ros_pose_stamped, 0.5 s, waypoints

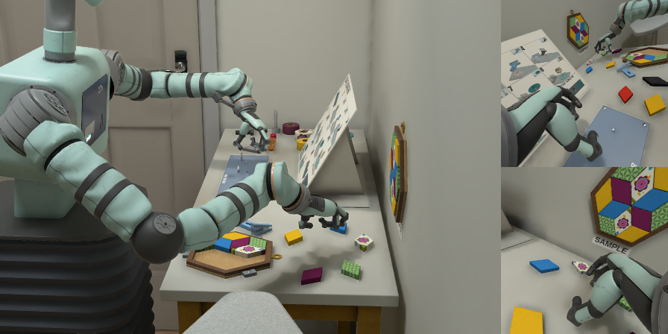R 586 -10 49, 4 48 -87, 100 1 5, 29, tips 13 11 91, 13 68 92, 6 37 63. L 395 360 94, -20 -37 -91, -87 49 0, 31, tips 13 -9 91, 13 -69 91, 5 -37 62. Base. Camera 562 -1456 705, -9 94 -34, 100 8 -2
right_pose: {position: {x: 0.5858, y: -0.0100, z: 0.0492}, orientation: {x: -0.677, y: -0.692, z: -0.194, w: 0.159}}
right_gripper: {position: 0.0287}
right_thumb: {thumb_x: 0.0131, thumb_y: 0.0112, thumb_z: 0.0908}
right_index: {index_x: 0.0132, index_y: 0.0679, index_z: 0.0918}
right_middle: {middle_x: 0.0055, middle_y: 0.0369, middle_z: 0.0626}
left_pose: {position: {x: 0.3947, y: 0.3601, z: 0.0938}, orientation: {x: 0.494, y: -0.842, z: 0.111, w: 0.187}}
left_gripper: {position: 0.0314}
left_thumb: {thumb_x: 0.0128, thumb_y: -0.0090, thumb_z: 0.0910}
left_index: {index_x: 0.0128, index_y: -0.0694, index_z: 0.0911}
left_middle: {middle_x: 0.0051, middle_y: -0.0366, middle_z: 0.0621}
base: {forward: 0.0000, left: 0.0000, turn_left: 0.000}

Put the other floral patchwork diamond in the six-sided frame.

right_pose: {position: {x: 0.6687, y: 0.0113, z: 0.0317}, orientation: {x: -0.840, y: -0.486, z: -0.210, w: 0.120}}
right_gripper: {position: 0.0288}
right_thumb: {thumb_x: 0.0122, thumb_y: 0.0108, thumb_z: 0.0908}
right_index: {index_x: 0.0132, index_y: 0.0684, index_z: 0.0919}
right_middle: {middle_x: 0.0055, middle_y: 0.0369, middle_z: 0.0619}
left_pose: {position: {x: 0.3946, y: 0.3601, z: 0.0937}, orientation: {x: 0.494, y: -0.842, z: 0.111, w: 0.187}}
left_gripper: {position: 0.0310}
left_thumb: {thumb_x: 0.0130, thumb_y: -0.0089, thumb_z: 0.0909}
left_middle: {middle_x: 0.0052, middle_y: -0.0366, middle_z: 0.0622}
base: {forward: 0.0000, left: 0.0001, turn_left: 0.000}
